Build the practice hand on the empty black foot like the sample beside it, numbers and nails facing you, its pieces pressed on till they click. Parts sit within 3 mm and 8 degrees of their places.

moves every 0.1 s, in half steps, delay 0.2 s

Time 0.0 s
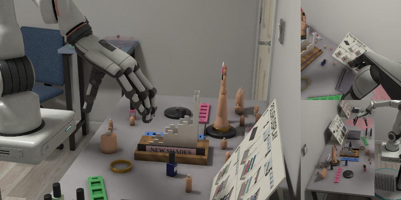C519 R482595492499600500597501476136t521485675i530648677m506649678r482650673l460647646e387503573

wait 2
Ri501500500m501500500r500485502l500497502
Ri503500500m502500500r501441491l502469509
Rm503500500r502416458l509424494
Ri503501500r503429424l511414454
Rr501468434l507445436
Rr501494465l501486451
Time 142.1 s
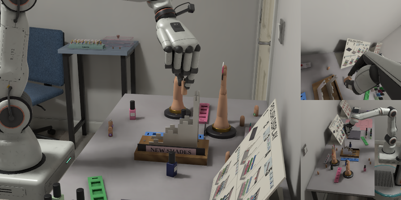C519 R528592561500600499552499414003t522548676i523582678m510563589r486560579l469560572e409527553

R499484602502466500500
R499492602502466500500
R501496604504466500500
R501500602504468500500
R501504602502466500500
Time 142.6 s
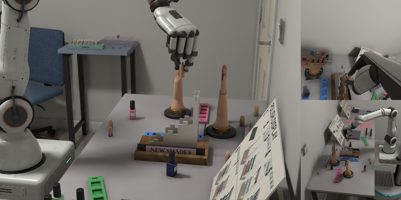C519 R528590586500600498573499432003t522548676i523582678m510563589r486560579l469560572e409528556

R499508602502466500500
R499510602504466500500
R501512602504468500500
R501514604504466500500
R501516600504466500500
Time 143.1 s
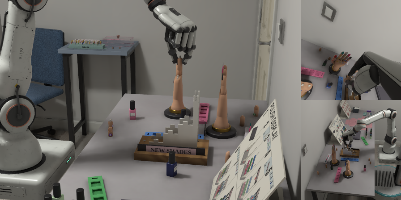C519 R528592614500600498590500457003t522548676i523582678m510563589r486560579l469560572e414529562

R501518598504468498500
R501524598504470498500
R500526590502472500500
R499528570502476500500
R500528546504484498500
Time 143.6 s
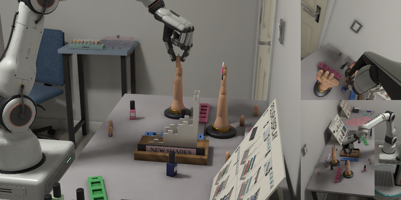C519 R529597641499600498599500485003t522548676i523582678m510563589r486560579l469560572e419532571

R501520520
R500510504504498500500
hold
R500500498
hold
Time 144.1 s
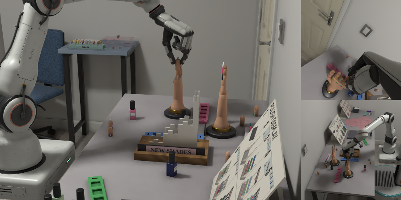C519 R529602647500600500600500493003t522548676i523582678m510563589r486560579l469560572e421533573

hold
hold
hold
R498498498
hold
R498498496
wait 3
R498510496
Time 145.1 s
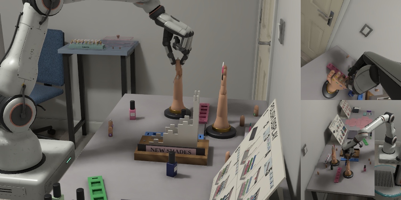C519 R529602647500600500600500493003t522548676i523582678m510563589r486560579l469560572e420533572

R498522494
R498524494
R500516496
R498512496
R498512498
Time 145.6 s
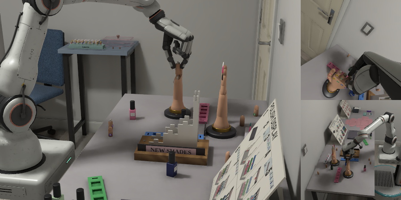C519 R529607646500600500600500492003t522548676i523582678m510563589r486560579l469560572e420533572

R498506498
hold
R498498498
hold
Rt501507498i501494498m500501500
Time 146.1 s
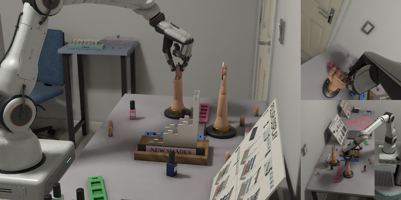C519 R529609646500600500600500493003t522548676i523582678m510563589r486560579l469560572e420533572

Rt500502499i500498499m500501500
Rt500499500i500501500m500499500
Rt500498500i500501500m500499500
Rt500498500i500502500
Rt500498500i500502500
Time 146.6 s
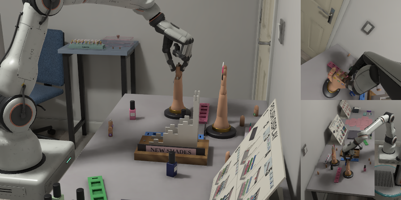C519 R529609646500600500600500493006t522546676i522584678m510563589r486560579l469560572e420533572

Rt500495500i499506500m500500502r500499502l500499502
Rt500490500i499512500m500496505r500496504
Rt500490500i499512500m499499509r500498508l501497507
Rm499500506r500499506l502496506
Rm500500505r500500504l501498507
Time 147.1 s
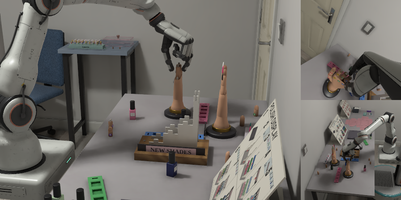C519 R529609646500600500600500493019t521537676i522595678m510560594r486557584l469558575e420533572

Rm500502506r500500503l500499506
R498494498r500500503l500501504
R498478498m499502505r500500503l501500503
R500460498r500500503
R512456497r500500503
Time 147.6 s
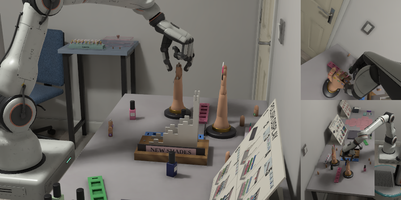C519 R529607646500600500600500492025t521534676i522599678m509563603r486557590l470556584e420533572

R524464497m500499502
R536480494
R540494494
R526506495
R508514498
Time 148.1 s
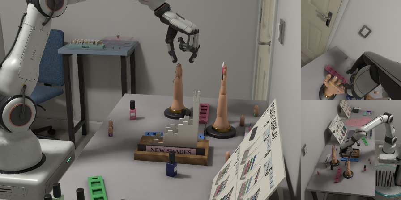C519 R537600646499600500600501492025t521534676i522599678m509561605r486557593l470556585e425535574

R498518498
R498522498
R498534498
R498546498
R498548498t501498501
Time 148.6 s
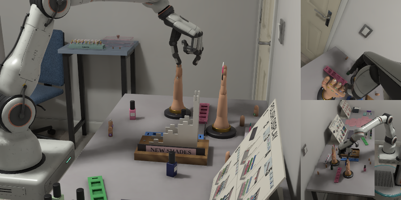C519 R537602646500600501600500493023t520536676i522599678m509561605r486557593l470556585e426536574

Rt502498502
hold
hold
R502512498t503496502
R500482496496498496500t504496502
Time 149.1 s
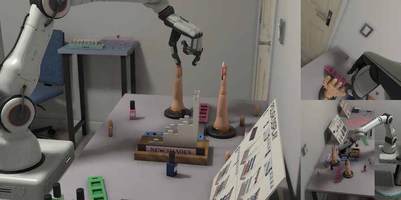C519 R536603646498600501600502493023t520536675i522599678m509561605r486557593l470556585e426536575

R486466493498486494500t503496502
R465458488500472494500t501499501
R447468481502456496500t499501499
R437480477502444498500t498502499
R431490475502440498500
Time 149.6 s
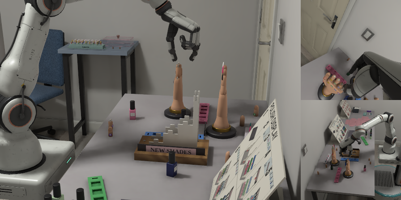C519 R531596644499600499599501513026t523533678i522599678m509561605r486557593l470556585e419532568

R429498473500438500500
R431506473500440500500
R437510473502440502500
R441516473502444502500
R441522473500444502500
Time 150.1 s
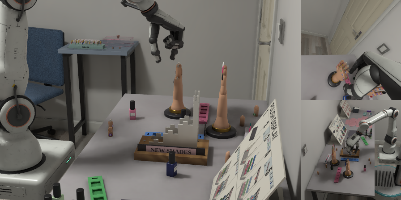C519 R513597637501600499577500564025t521534677i522599678m509561605r486557593l470556585e404527554

R437528473500442504500
R437530473500442504500
R436536469500440504500
R434540467500436504500
R436542467500436504500
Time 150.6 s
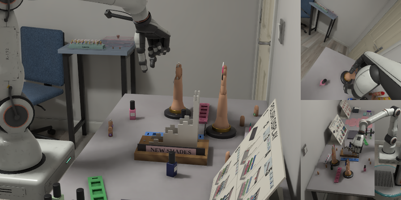C519 R496605630501600499533500594025t521534677i522599678m509561605r486557593l470556585e398526550

R436546467500438504500
R436550465500438504500
R436554463498436504500
R438554463498436504500
R438556463498438504500
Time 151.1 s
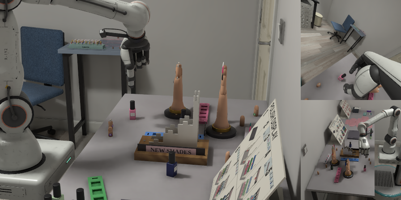C519 R479618621502600500475500597025t521534677i522599678m509561605r486557593l470556585e399526550

R442566465498440504500
R446576469496446504500
R461574476496458504500
R477562485498476504500
R490544492500490504500
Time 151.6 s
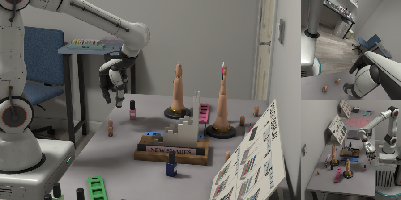C519 R465636613501600500431501572025t521534677i522599678m509561605r486557593l470556585e406527553

R496522496
hold
hold
hold
hold
R498520496
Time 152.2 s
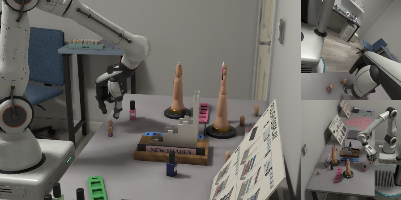C519 R463642612500600500428500569025t521534677i522599678m509561605r486557593l470556585e409528555

R498540494
R498546496
R500536498500498498500
R500522498500498498500
R498510498
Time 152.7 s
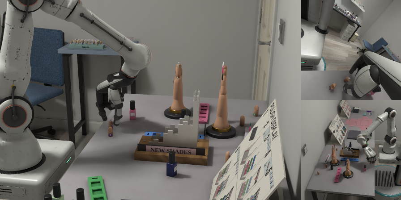C519 R463651611500600500427500569025t521534677i522599678m509561605r486557593l470556585e413528557

hold
hold
R500498498
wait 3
Rt500505500i500496500
R500500500
Rt500505500
